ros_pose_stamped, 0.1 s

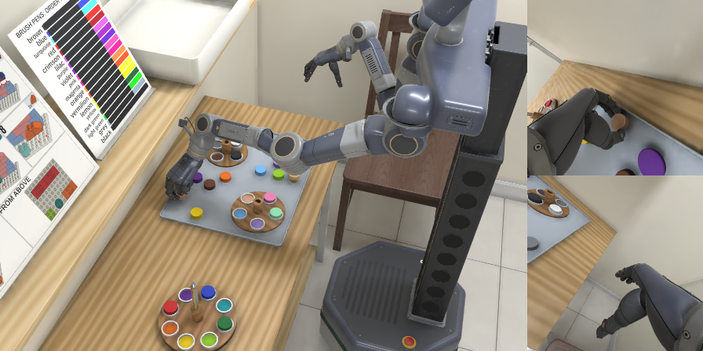R 402 -342 118, 0 0 -100, 100 0 0, 96, tips 15 -12 123, 21 106 124, 4 106 125, -13 107 122, -28 104 102. L 700 222 25, 0 0 -100, -50 -86 0, 29, tips 15 -25 124, 23 -69 125, 6 -69 125, -10 -40 64, -21 -39 58. Base. Camera 63 1384 1357, 22 -68 -70, -95 -31 0
right_pose: {position: {x: 0.4019, y: -0.3419, z: 0.1180}, orientation: {x: -0.707, y: -0.707, z: -0.001, w: 0.001}}
right_gripper: {position: 0.0960}
right_thumb: {thumb_x: 0.0150, thumb_y: -0.0120, thumb_z: 0.1231}
right_index: {index_x: 0.0211, index_y: 0.1056, index_z: 0.1242}
right_middle: {middle_x: 0.0040, middle_y: 0.1063, middle_z: 0.1253}
right_ring: {ring_x: -0.0125, ring_y: 0.1067, ring_z: 0.1216}
right_little: {little_x: -0.0281, little_y: 0.1044, little_z: 0.1022}
left_pose: {position: {x: 0.6998, y: 0.2220, z: 0.0250}, orientation: {x: 0.966, y: -0.260, z: 0.002, w: 0.000}}
left_gripper: {position: 0.0290}
left_thumb: {thumb_x: 0.0151, thumb_y: -0.0254, thumb_z: 0.1238}
left_index: {index_x: 0.0232, index_y: -0.0695, index_z: 0.1252}
left_middle: {middle_x: 0.0065, middle_y: -0.0694, middle_z: 0.1246}
left_ring: {ring_x: -0.0097, ring_y: -0.0404, ring_z: 0.0639}
left_little: {little_x: -0.0213, little_y: -0.0392, little_z: 0.0579}
base: {forward: 0.0000, left: 0.0000, turn_left: 0.000}

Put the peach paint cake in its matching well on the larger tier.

right_pose: {position: {x: 0.4020, y: -0.3420, z: 0.1179}, orientation: {x: -0.707, y: -0.707, z: -0.001, w: 0.001}}
left_pose: {position: {x: 0.7000, y: 0.2224, z: 0.0260}, orientation: {x: 0.966, y: -0.260, z: 0.001, w: 0.000}}
left_gripper: {position: 0.0133}
left_thumb: {thumb_x: 0.0161, thumb_y: -0.0364, thumb_z: 0.1218}
left_index: {index_x: 0.0232, index_y: -0.0635, index_z: 0.1242}
left_middle: {middle_x: 0.0065, middle_y: -0.0634, middle_z: 0.1236}
left_ring: {ring_x: -0.0097, ring_y: -0.0404, ring_z: 0.0609}
left_little: {little_x: -0.0204, little_y: -0.0399, little_z: 0.0559}
